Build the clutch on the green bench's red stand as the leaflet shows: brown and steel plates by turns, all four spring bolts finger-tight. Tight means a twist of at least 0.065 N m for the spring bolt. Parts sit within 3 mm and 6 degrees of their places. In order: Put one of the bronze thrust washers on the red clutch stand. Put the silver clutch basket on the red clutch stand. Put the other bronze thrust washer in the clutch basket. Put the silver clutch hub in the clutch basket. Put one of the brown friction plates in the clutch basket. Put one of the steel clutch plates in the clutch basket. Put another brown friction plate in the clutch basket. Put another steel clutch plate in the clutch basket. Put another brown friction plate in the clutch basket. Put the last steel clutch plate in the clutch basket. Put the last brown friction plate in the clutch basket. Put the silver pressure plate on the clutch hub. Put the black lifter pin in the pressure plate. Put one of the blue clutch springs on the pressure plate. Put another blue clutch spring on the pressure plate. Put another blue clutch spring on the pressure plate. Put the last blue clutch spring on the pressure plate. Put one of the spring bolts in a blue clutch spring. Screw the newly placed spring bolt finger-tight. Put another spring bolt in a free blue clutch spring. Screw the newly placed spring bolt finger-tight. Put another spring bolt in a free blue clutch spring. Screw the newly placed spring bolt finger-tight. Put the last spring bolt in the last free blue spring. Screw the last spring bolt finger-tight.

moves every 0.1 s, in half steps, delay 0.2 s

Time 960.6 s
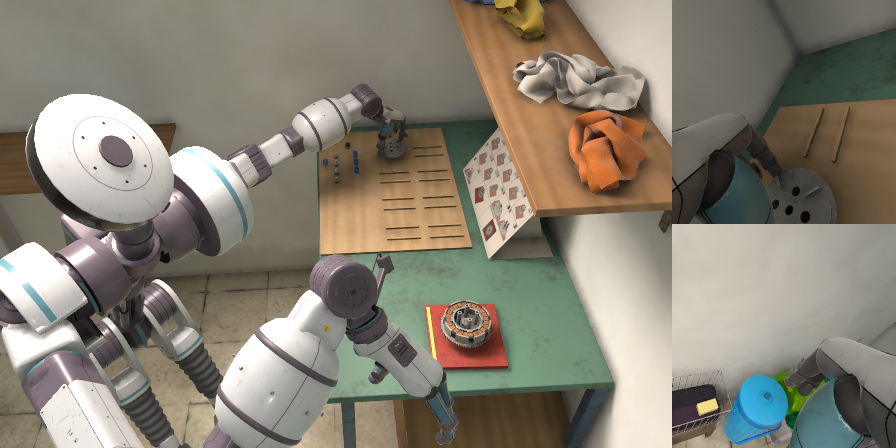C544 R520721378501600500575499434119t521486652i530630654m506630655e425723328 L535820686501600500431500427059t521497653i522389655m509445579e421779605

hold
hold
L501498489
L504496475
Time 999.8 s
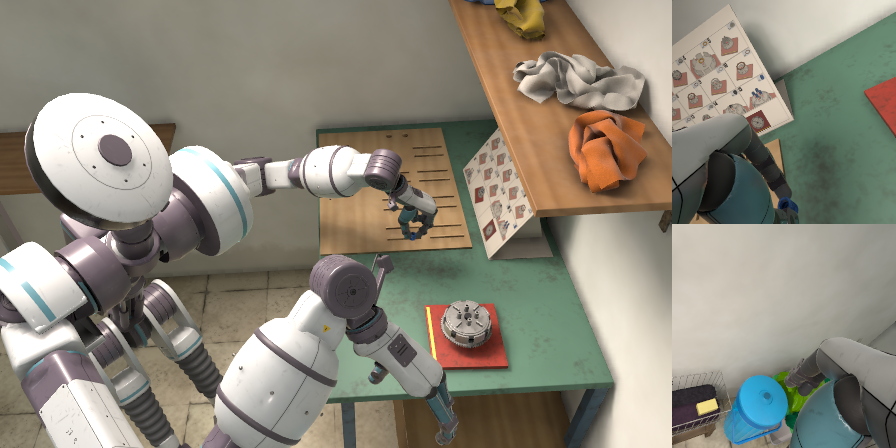C544 R520721378501600500575499434119t521486652i530630654m506630655e425723328 L543802552488599499403488478002t522457653i525426655m509445580e429785601

L557488399497514501500
L557488396497514501500
L557488396497514501500e609458482
L557490396497512501500
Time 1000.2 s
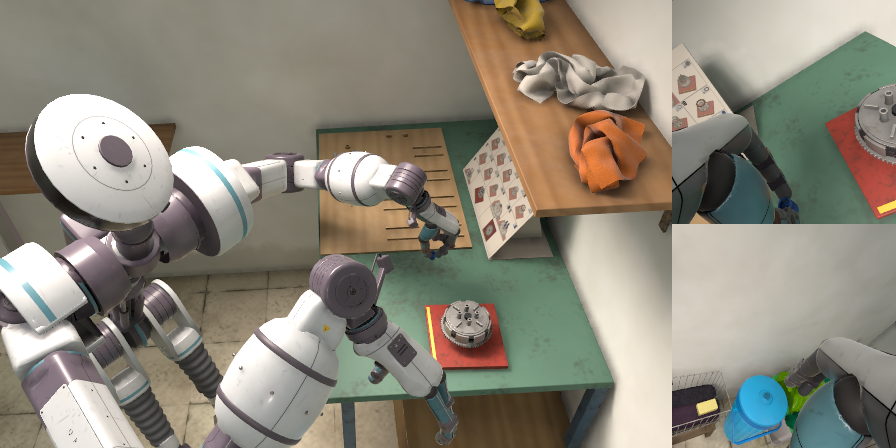C544 R520721378501600500575499434119t521486652i530630654m506630655e425723328 L554800531486599499402486488002t522458653i525426655m509445579e452781599

L555492400497510501500
L552496405497510501500
L548498412497508501500
L541502422
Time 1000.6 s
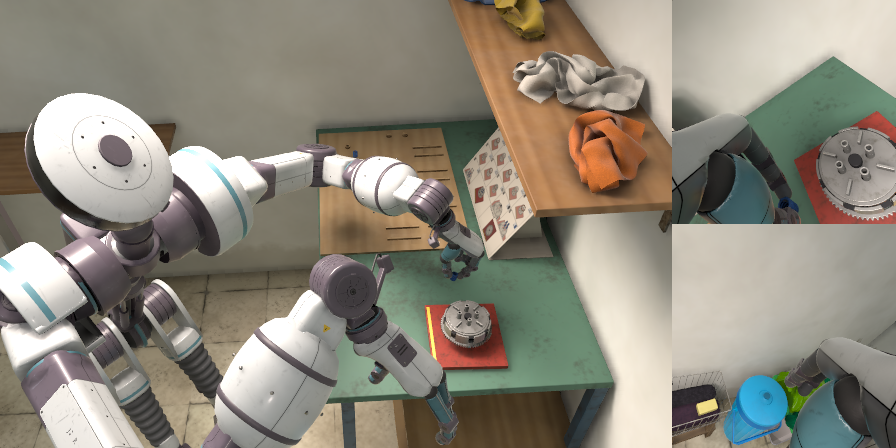C544 R520721378501600500575499434119t521486652i530630654m506630655e425723328 L565798510484599500401484497002t522458653i525426655m509445579e475771595

L535502433e565448475
L528506447
L521510459
L513516475
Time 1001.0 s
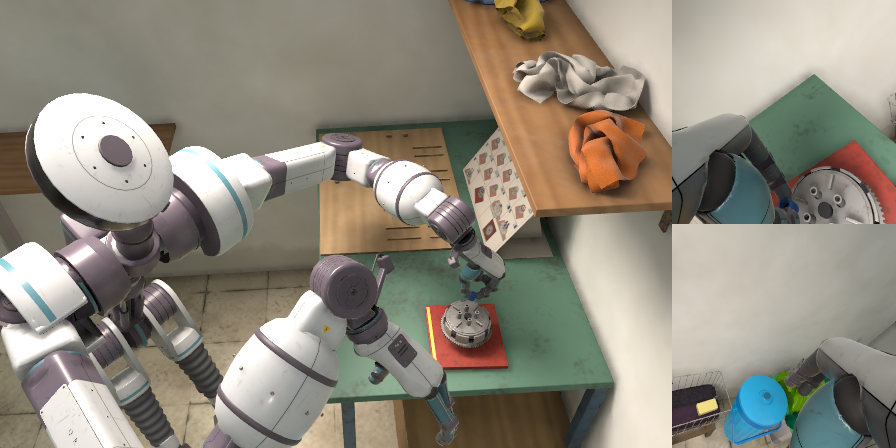C544 R520721378501600500575499434119t521486652i530630654m506630655e425723328 L574798494483598500402483500002t522458653i525426655m509445579e492759589

L507514488
L502510496
hold
hold
